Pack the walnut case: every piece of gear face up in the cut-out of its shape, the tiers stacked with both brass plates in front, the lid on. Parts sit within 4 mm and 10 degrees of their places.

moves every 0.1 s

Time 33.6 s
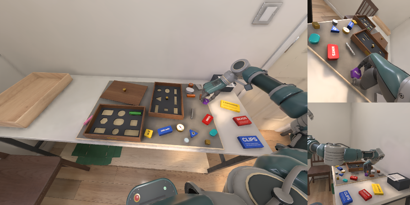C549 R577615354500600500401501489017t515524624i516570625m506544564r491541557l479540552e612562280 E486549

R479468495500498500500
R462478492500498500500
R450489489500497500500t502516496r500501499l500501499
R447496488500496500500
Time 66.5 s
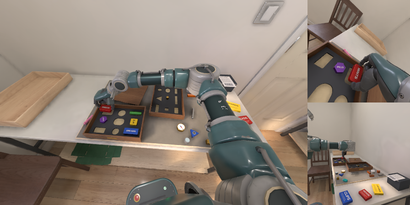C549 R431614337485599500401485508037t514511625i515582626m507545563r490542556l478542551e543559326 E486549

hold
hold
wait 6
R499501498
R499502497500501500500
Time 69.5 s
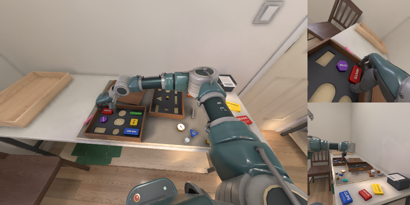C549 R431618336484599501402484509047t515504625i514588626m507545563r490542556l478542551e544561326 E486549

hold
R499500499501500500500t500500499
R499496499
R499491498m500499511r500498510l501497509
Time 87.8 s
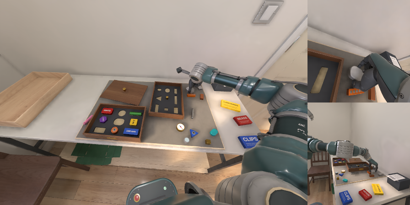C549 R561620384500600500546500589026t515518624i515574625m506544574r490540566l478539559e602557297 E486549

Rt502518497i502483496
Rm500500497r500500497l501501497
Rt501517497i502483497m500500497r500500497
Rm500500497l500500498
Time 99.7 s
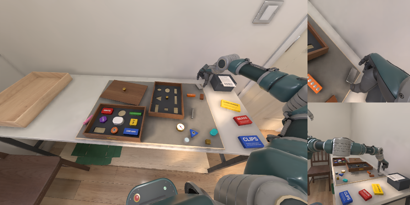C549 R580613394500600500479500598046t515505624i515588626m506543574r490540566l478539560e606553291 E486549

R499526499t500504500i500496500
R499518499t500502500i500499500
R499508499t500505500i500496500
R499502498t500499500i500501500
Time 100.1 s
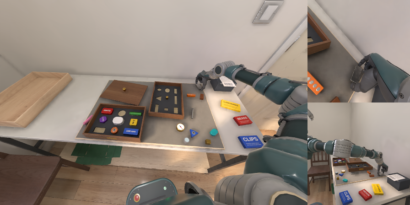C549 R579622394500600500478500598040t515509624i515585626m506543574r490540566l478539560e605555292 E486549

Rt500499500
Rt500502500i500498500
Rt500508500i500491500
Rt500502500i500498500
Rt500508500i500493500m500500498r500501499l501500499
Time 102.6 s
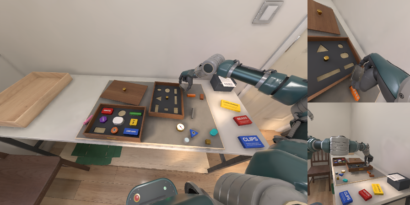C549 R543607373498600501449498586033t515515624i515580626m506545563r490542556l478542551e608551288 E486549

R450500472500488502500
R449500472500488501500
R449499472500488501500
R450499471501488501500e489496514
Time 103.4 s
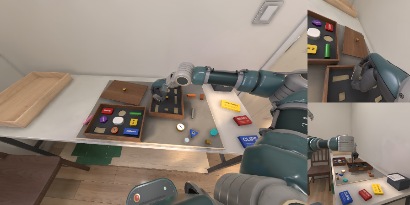C549 R501607350495600501423495564033t515515624i515580626m506545563r490542556l478542551e599549300 E486549

R449500472501488501500
R449499471501488501500
R450499472501488501500e471495523
R450499471501488502500
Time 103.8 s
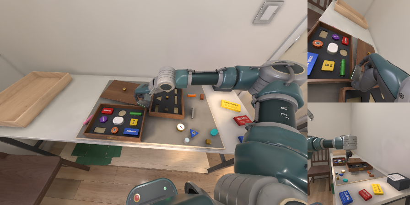C549 R480606338493600501413493549033t515515624i515580626m506545563r490542556l478542551e587547310 E486549

R450500472501488502500
R450500471501489501500
R450500472501489501500e459498520
R450499471501488501500
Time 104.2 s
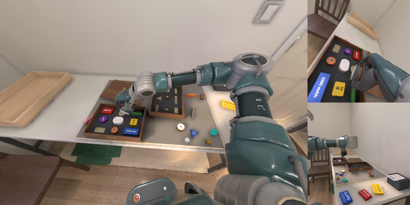C549 R459606327491600501406491534033t515515624i515580626m506545563r490542556l478542551e571546319 E486549

R450499471501488501500
R450499471501488501500
R450500472502488502500e451501510
R452502473502489502500
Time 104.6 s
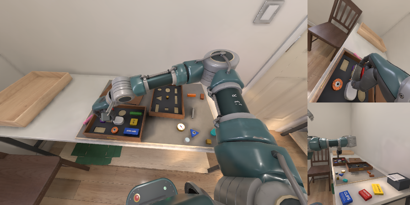C549 R438606315490599501402489517033t515515624i515580626m506545563r490542556l478542551e551547325 E486549

R461509477501491501500
R472517483501493501500
R484520491
R494517496t502518497r500501500
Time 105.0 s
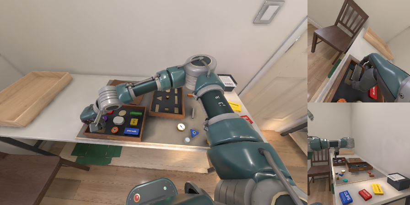C549 R429612309489599501401489508033t515515624i515580626m506545563r490542556l478542551e538551327 E486549

R499509498
hold
hold
R499500499
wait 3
R500501499
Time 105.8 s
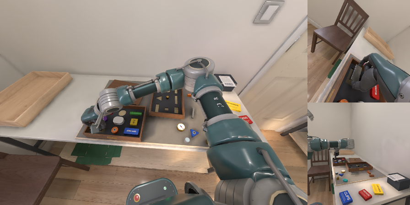C549 R428614309488599501401488509033t516515624i515580626m506545563r490543556l478542551e537553327 E486549

hold
hold
R499499499
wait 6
R501502497
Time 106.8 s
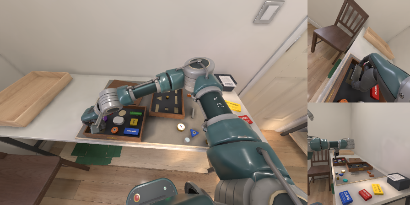C549 R428615309488599501401488509033t516515624i515580626m506545563r490543556l478542551e537553327 E486549

R503504496500501500500
R503505497
R502505498
R501506498
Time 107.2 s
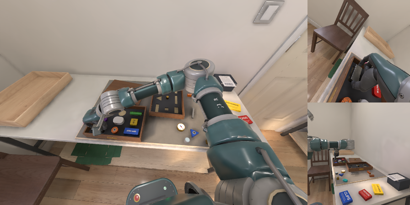C549 R429617308488599501401488510033t516515624i515580626m506545563r490543556l478542551e538555327 E486549

R501506499t501513498i501486498
Rt500505500i500495500
Rt500499500i500501500
Rt500499500i500501500
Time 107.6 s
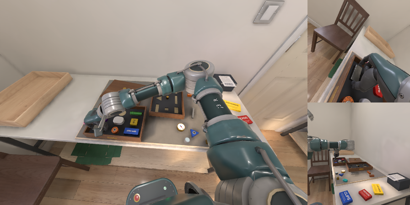C549 R430618308488599501401488510034t516514624i515581626m506545563r490543556l478542551e538556327 E486549

Rt500498500i500501500
Rt500497500i500502500
Rt500494500i500504500m500499502r500499501l500499501
Rt499494500m500499505r500500503
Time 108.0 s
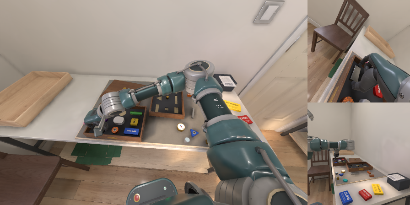C549 R430618309488599501401488510037t516512624i515584626m506545563r490543556l478541551e538556327 E486549

Rt499493500i500501500m500500506r500499504l500499504
Rm500500506r500499503
Rm500500506r500498506l501499506
Rm500499505
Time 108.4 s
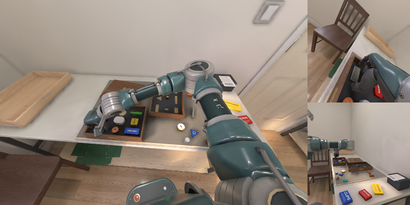C549 R430618309488599501401488510042t515508624i515585626m506544571r490541561l478540555e538556327 E486549

Rr500499504l501499504
Rt500499500r500499503
Rt500505500i500496500r500500501
Rt501511500i501491500m500500497r500500497l500500498
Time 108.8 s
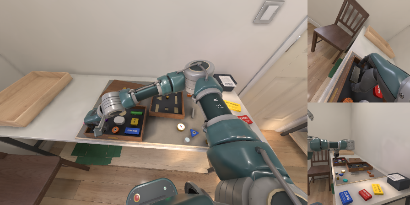C549 R430618309488599501401488510040t515508624i515583626m506544574r490540566l479539559e538556327 E486549

R499497498t501514499i501488499r500500497l501500497
R499491498t500498500i500504500m500500501r500500501l500500501
R499482498t500493500r500500502l500500502
R499482499t500492500
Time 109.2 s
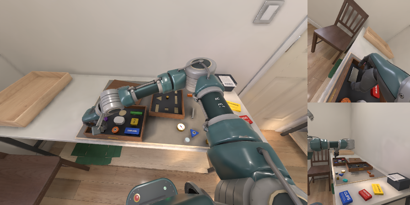C549 R430613308488599501401488510039t515509624i515584626m506544574r490540565l479539559e539554327 E486549

Rt500497500r500500501
R500498499
hold
hold
R499497499
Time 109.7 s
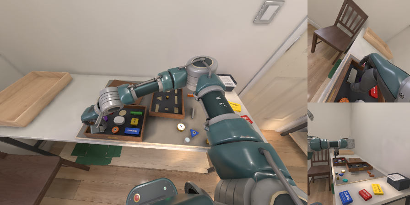C549 R430612308488599501401488510041t515508624i515585626m506544574r490540566l479539559e539552327 E486549

R500493499
R503488499
R509487499
R523491500500498499500e523489499
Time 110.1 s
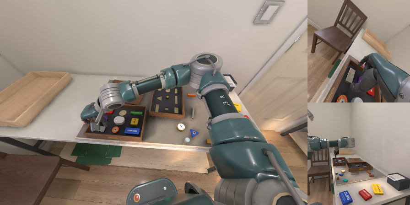C549 R433608308488599501401488509041t515508624i515585626m506544574r490540566l479539559e541550327 E486549

R538496500500497498500t500502500e536489496
R548499501500497498500t500504500i500497500e547493493
R552501501500497498500t500504500e551496489
R552499501500497498500i500497500e552494485
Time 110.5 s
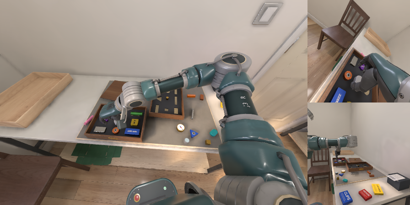C549 R453608309490600501401490505037t515511624i515583626m506544574r490540566l479539559e559548324 E486549

R552501500500497498500t500504500i500497500e552496481
R552500501500497498500t500499500i500500499
R552499501500497498500t500503500i500496500
R552501501500497497500t500499500i499500500
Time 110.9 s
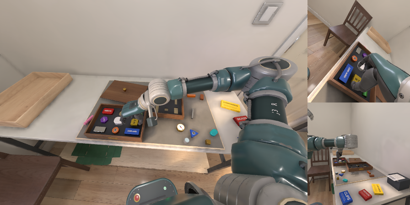C549 R475608310492600501400492501034t515513624i515580625m506544574r490540566l479539559e581547314 E486549

R552501501500496497500
R552500501500496498500i500502500e546504461
R552499501500497498500
R552499501500497497500
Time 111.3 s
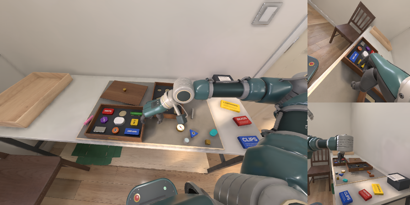C549 R498608311495600501400495496035t515512624i515581626m506544574r490540566l479539559e601549298 E486549

R552500501499496497500
R552501501499496498500
R551500501500497498500
R548500501500497497500
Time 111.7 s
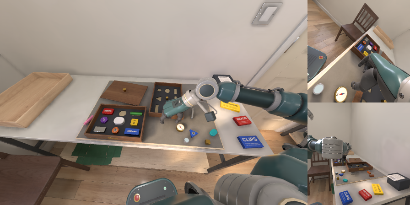C549 R520608312497600500400498492035t515512624i515581626m506544574r490540566l479539559e614554278 E486549

R543500501
R532500501500498498500
R521500500
R510500499500499499500
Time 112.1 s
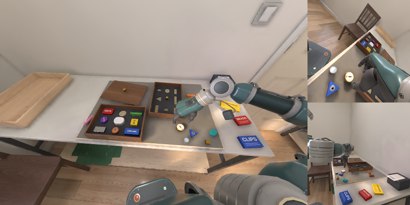C549 R531609313499600500401499489035t515512624i515581626m506544574r490540566l479539559e618556267 E486549

hold
hold
hold
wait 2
R499499500
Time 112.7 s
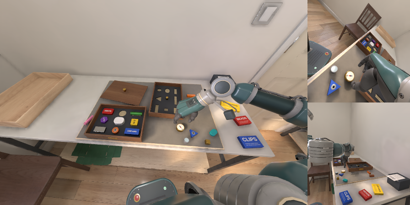C549 R532609313500600500401500489035t515512624i515581626m506544574r490540566l479539559e618556266 E486549

hold
hold
hold
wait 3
R500506499
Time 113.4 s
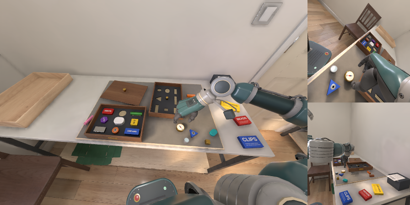C549 R532609313500600500401500489035t515512624i515581626m506544574r490540566l479539559e618556266 E486549

R500514499
R499523499500500499500
R499529498t500502500i500498500
R499526498t500505500i500495500
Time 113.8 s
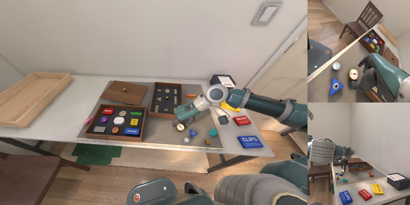C549 R532617313500600500401500489035t515512624i515581626m506544574r490540566l479539559e618556268 E486549

R499518498t500502500i500498500
R499509499t500506499i500495499m500500499
Rt500499500i500501500m499500500
hold
Rt500501500i500498500m500500501
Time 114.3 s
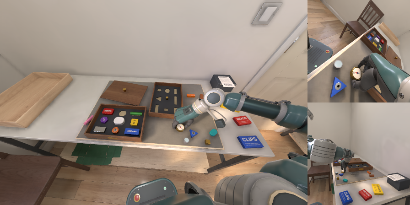C549 R532622313500600500401500489030t515516624i515578625m506544574r490540566l479539559e617556269 E486549

Rt500505500i500495500
Rt500505500
Rt500505500i500495500
Rt500499500i500498500
Rt500505499i500494499m500500499
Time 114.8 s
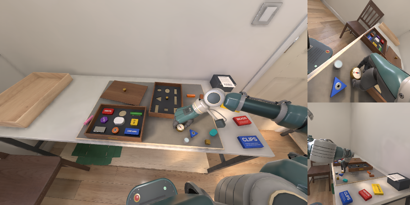C549 R532622313500600500401500489024t515520624i515574626m506544575r490540566l479539559e617556268 E486549

Rt500512498i501488498m500500497r500500497l500500498
Rt501518496i502483496l501500497
Rm500500497
Rt502518496i502483496m500500497r500500497l501501497
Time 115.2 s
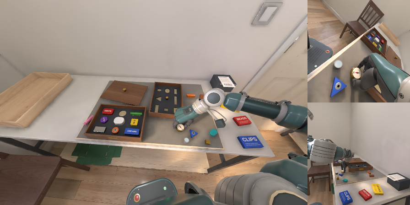C549 R532622313500600500401500489022t515521624i515572625m506544571r490540563l479539557e617556268 E486549

Rm500500497
Rm500500497r500500497l500500498
Rm500500497r500500497l500500498
R499498499
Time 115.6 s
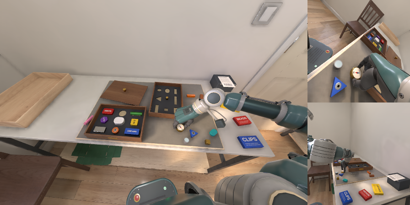C549 R532622313500600500401500489022t515521624i515572625m506544567r491540559l479540554e617556268 E486549

R499494499m500500497r500501497l500501498
R499487499
R498475499m500500497l500501498
R494466500m500501498r499501499
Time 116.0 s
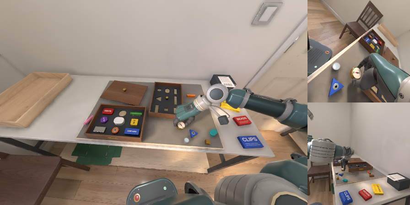C549 R532615313500600500401500489022t515521624i515572625m506544564r491541557l479541552e618556268 E486549

R479469504500499500500
R463478509
R452488514500499500500m500501499r500502499l500501500
R448496515500499500500e471484551
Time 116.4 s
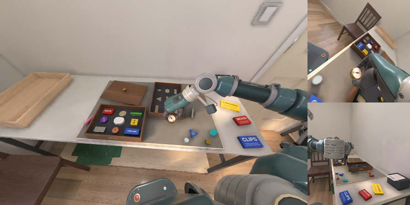C549 R516607317500600500401500487022t515521624i515572625m506545563r490542556l478542551e612554281 E486549

R446499514
R447499514501499500500
R447500513
R447499513501499501500
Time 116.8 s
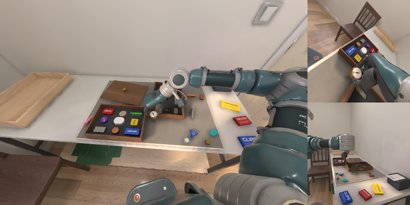C549 R494607323501600500401501486023t515521624i515572625m506545562r490543556l478542551e597548302 E486549

R447499513501499501500e455492536
R448500513501499500500
R448499514501499500500
R448500514500499501500
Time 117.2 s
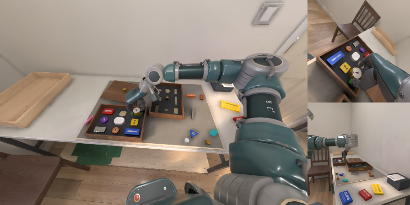C549 R473607329501600500401501484023t515521624i515572625m506545562r490543556l478542551e577545316 E486549

R448501514500499501500e452501521
R451504512501499500500e454502517
R462512509501499500500e463507512
R475520506e476511507
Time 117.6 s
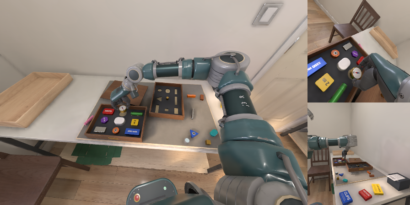C549 R456610334501600500402501483023t515521624i515572625m506545562r490543556l478542551e558547324 E486549

R489521503
R496515500
R499508499
hold
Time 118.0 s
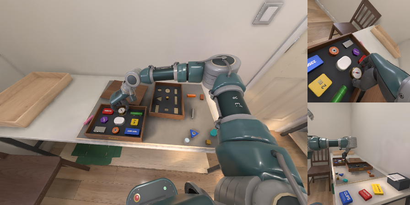C549 R453616335500600500402500483023t515521624i515572625m506545562r490543556l478542551e554550325 E486549

hold
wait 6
R500502499500499500500
R500505499
R500507499500499500500
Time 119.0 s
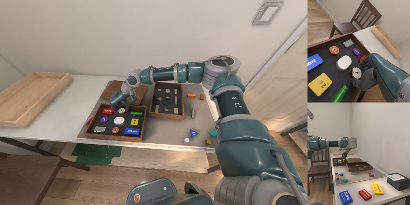C549 R453617335500600500402500482023t515521624i515572625m506545562r490543556l478542551e554551325 E486549

R499506499
R499506499
R499505499t500513497i501487497
Rt500504499i500495499
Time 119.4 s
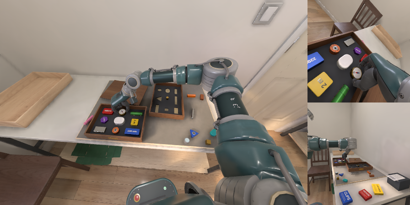C549 R453620335500600500402500481023t515521624i515572625m506545562r490543556l478542551e554553325 E486549

Rt500499500i500501500
R500500499t500499500
Rt501499500i501502500
Rt500498500i500502500
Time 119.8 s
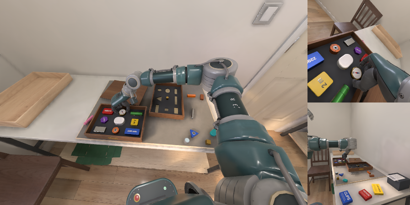C549 R453620335500600500402500481026t515519624i515574625m506545562r490543556l478542551e554553325 E486549

Rt500495500i500506500m500499502r500499501l500499501
Ri500507500m500498506r500499502l500500503
Rm500498507r500498506l500499504
R499500499i500504500m500499507r500499504l501497504
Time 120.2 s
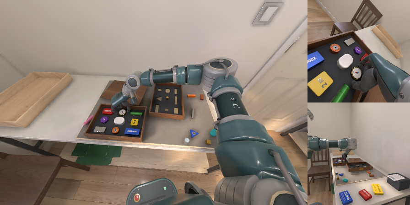C549 R453620335500600500402500481032t515514624i515580625m506543568r490542558l478541554e554553325 E486549

Rm500500506r500499506l501498505
Rr500499505
hold
Rm500500501l500500502
